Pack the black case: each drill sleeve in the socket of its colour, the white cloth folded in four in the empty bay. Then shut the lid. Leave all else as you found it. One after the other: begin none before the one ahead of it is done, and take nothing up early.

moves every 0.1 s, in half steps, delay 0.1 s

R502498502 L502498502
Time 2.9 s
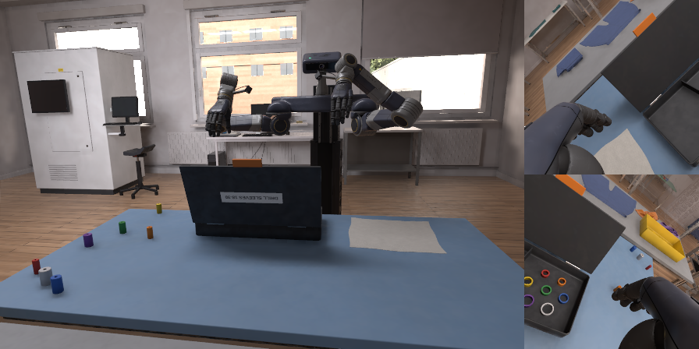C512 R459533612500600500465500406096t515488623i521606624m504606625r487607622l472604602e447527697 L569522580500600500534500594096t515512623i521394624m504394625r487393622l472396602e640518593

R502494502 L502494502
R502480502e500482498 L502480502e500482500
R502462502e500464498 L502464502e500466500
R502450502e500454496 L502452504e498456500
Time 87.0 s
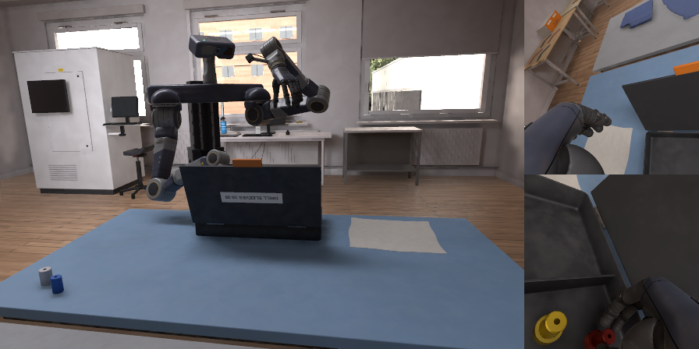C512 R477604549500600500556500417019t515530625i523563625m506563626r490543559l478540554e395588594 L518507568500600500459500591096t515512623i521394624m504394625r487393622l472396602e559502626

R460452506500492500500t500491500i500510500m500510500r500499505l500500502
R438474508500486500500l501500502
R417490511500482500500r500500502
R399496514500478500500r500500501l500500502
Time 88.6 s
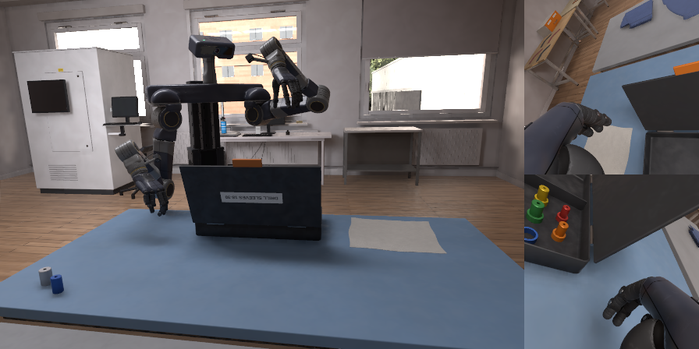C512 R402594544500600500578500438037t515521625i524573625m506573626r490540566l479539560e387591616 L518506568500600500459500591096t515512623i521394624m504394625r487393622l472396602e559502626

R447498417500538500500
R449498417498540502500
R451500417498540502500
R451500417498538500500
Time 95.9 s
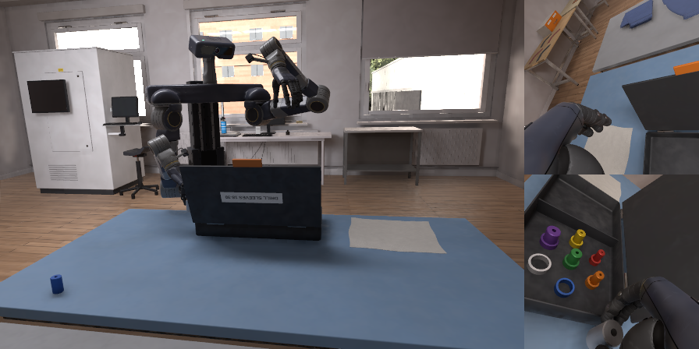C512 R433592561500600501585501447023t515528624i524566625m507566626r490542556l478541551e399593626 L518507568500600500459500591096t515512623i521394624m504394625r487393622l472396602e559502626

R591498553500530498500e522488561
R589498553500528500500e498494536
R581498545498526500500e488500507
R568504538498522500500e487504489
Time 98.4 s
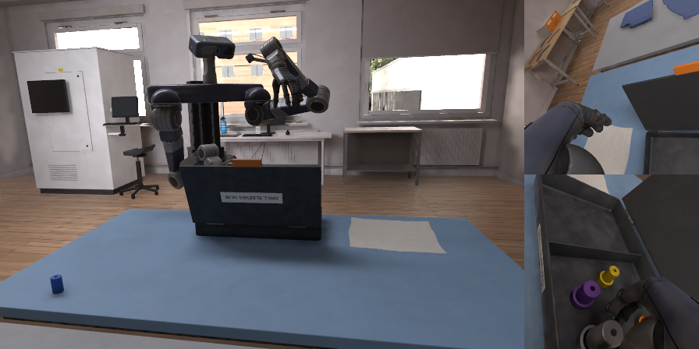C512 R465603579500600500562500422023t515528624i524565625m506565625r490543556l478541551e402587651 L518507568500600500459500591096t515512623i521394624m504394625r487393622l472396602e559502626

R498512502
R498512502
R498512500
R498510500
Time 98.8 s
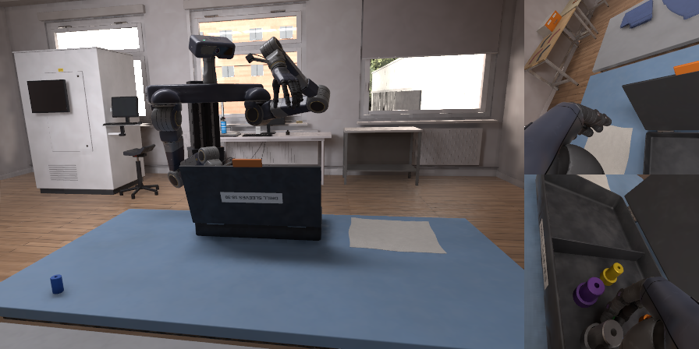C512 R466606579500600500562500422023t516528624i524565625m506565625r490543556l478541551e402586653 L518507568500600500459500591096t515512623i521394624m504394625r487393622l472396602e559502626

R498510502
hold
hold
hold
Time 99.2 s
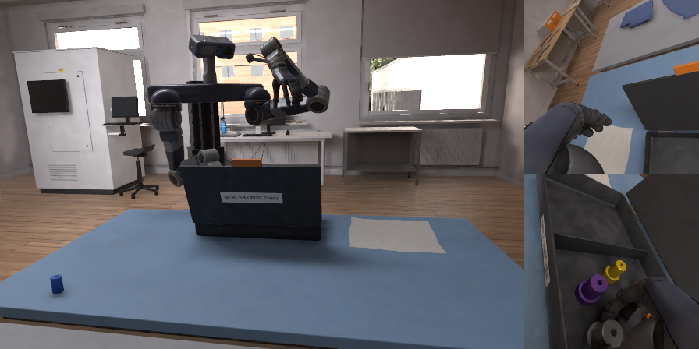C512 R466608579500600500562500422023t516528624i524565625m506565625r490543556l478541551e402585654 L518507568500600500459500591096t515512623i521394624m504394625r487393622l472396602e559502626

Rt501513496i499494498m500493498
Rt500505499i500498499m500498499
Rt500499500i500501500m500501500
Rt500498500i500502500m500502500
Rt500497500i500503500m500503500
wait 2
Rr500498504l500499502
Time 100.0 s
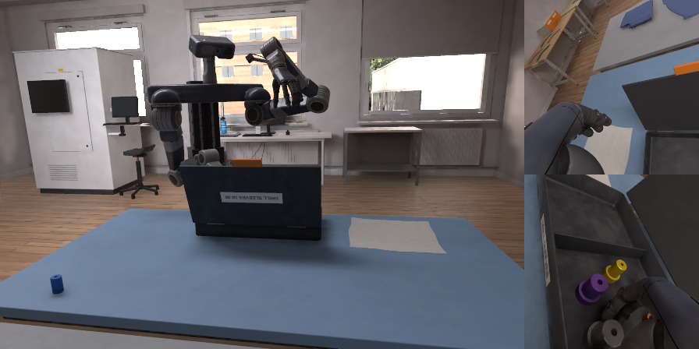C512 R466608579500600500562500422030t515524625i525569625m506569625r490543556l478541551e402585654 L518507568500600500459500591096t515512623i521394624m504394625r487393622l472396602e559502626

R498496500i499500500r500499504l500498505
R498478500r500498507l500499504
R498456500
R490442497500496500500r500500504l500500502
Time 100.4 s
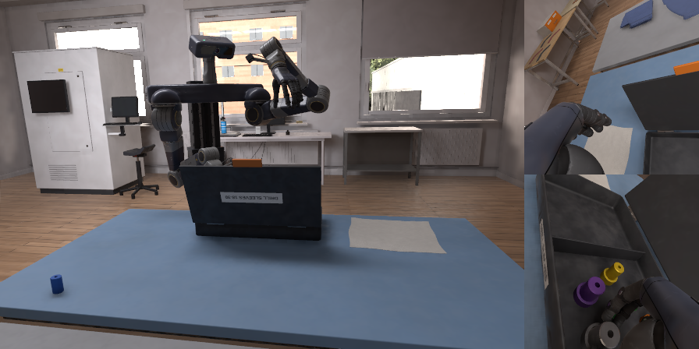C512 R466605579500600500562500422030t515524625i524569625m506569625r490541562l478540555e402586653 L518507568500600500459500591096t515512623i521394624m504394625r487393622l472396602e559502626

R477440489500492500500t500499500i500502500m500502500r500500502
R459458480498486498500r500500502
R440478472498480498500l501500502e512498503
R422492463498474498500r500500502e520498505
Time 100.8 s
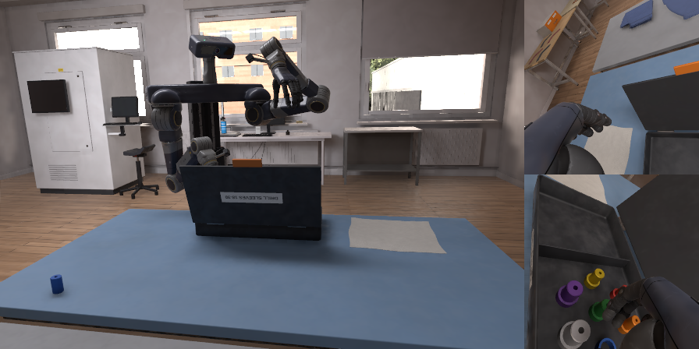C512 R459595576501600499568499427033t515523625i524571625m506571625r490541565l478540557e402590643 L518507568500600500459500591096t515512623i521394624m504394625r487393622l472396602e559502626

R409498453498468498500e519504481
R403500448496466496500l500500501e509512453
R403500446496466496500l500499501e492516432
R405500446496470496500e473516419
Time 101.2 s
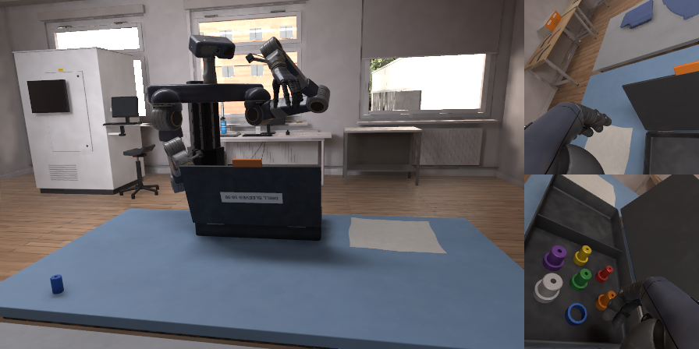C512 R440594565504600497583495445033t515523625i524571625m506571625r490541566l479540559e405590640 L518507568500600500459500591096t515512623i521394624m504394625r487393622l472396602e559502626

R406500444496474496500
R412498437496484496500
R418498431496494498500
R425500422496506498500
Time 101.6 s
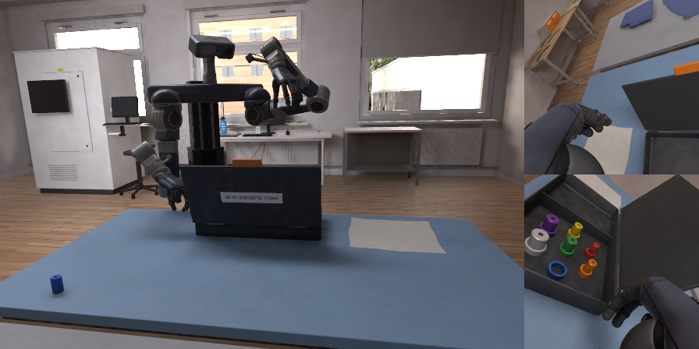C512 R420594551507600495591491459033t515523625i524571625m506571625r490541566l479539560e398593622 L518507568500600500459500591096t515512623i521394624m504394625r487393622l472396602e559502626

R433500418496516496500e451490447
R441498413496526496500
R446498411496534498500
R452500411496536498500
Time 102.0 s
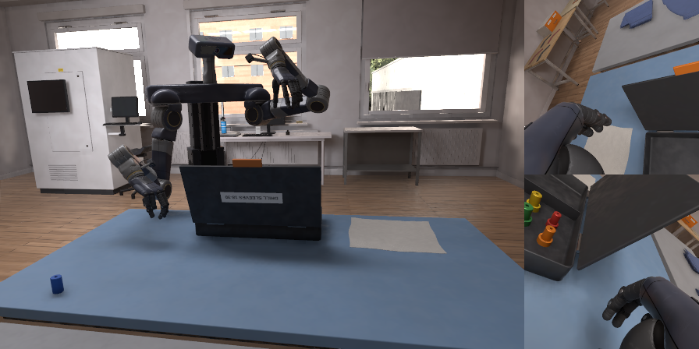C512 R406594533508599491584488447033t515523625i524571625m506571625r490541566l479539560e387591610 L518507568500600500459500591096t515512623i521394624m504394625r487393622l472396602e559502626

R454500411496538498500
R454500411494540498500
R454498411494538496500
R455498413494538496500
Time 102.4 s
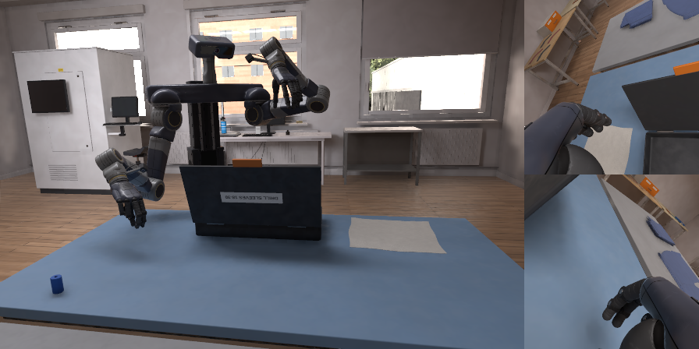C512 R395594513507599487565485426033t515523625i524571625m506571625r490541566l479539560e382588602 L518507568500600500459500591096t515512623i521394624m504394625r487393622l472396602e559502626

R454500411494540498500
R456500410494540498500
R456500410494538498500
R457500412494538498500
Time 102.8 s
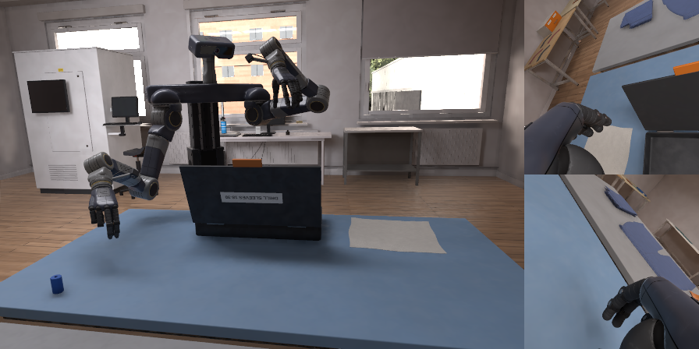C512 R384594492505598482541482411033t515523625i524571625m506571625r490541566l479539560e379584593 L518507568500600500459500591096t515512623i521394624m504394625r487393622l472396602e559502626

R457498412494538498500
R456498410494538498500e491468450
R456498410494538498500
R457500412494538498500
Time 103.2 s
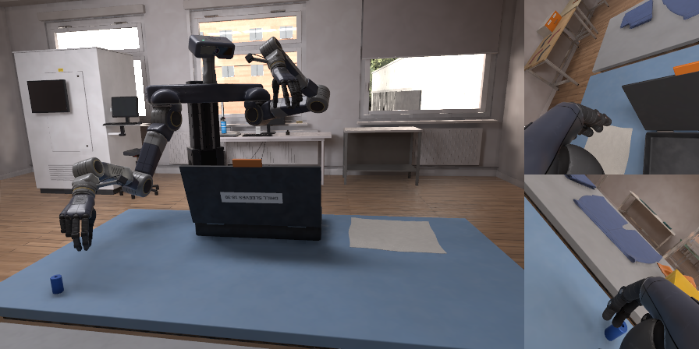C512 R374594473501598479515479403033t515523625i524571625m506571625r490541566l479539560e377577582 L518507568500600500459500591096t515512623i521394624m504394625r487393622l472396602e559502626

R461500418494536498500
R472504436494528498500
R481508455494520500500
R491522479496512500500
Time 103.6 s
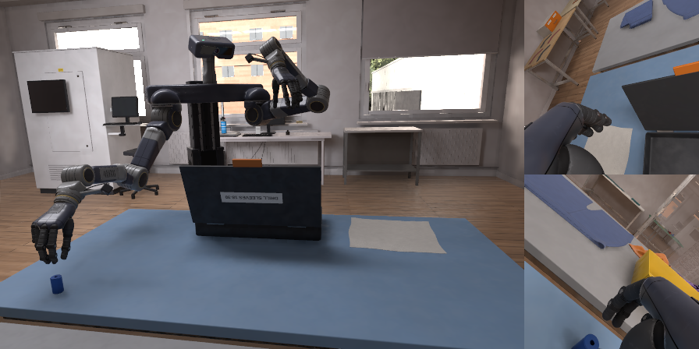C512 R365595456498597476492476403033t515523625i524571625m506571625r490541566l479539560e377568570 L518507568500600500459500591096t515512623i521394624m504394625r487393622l472396602e559502626

R500530494
R502522502
hold
hold
